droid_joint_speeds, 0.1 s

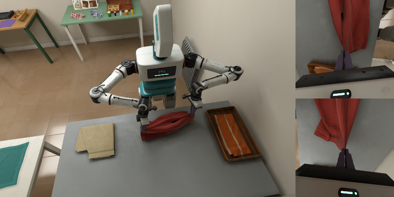R joints 94 43 -96 118 77 -89 -24, 448 -185 154, 23 -11 -97, 96 17 21, 3. L joints 91 58 -91 136 78 -88 -2, 368 208 154, 20 1 -98, -97 -17 -20, 5. Torso joints 384. Base. Camera 869 -157 1143, -58 4 -82, 12 99 -4

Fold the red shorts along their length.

[-0.17, -0.33, -0.14, -0.48, -0.16, 0.20, -0.24, 0.96, -0.19, 0.05, -0.16, -0.22, -0.27, 0.19, -0.10, 0.95, -0.022, 0.000, 0.000, 0.00]
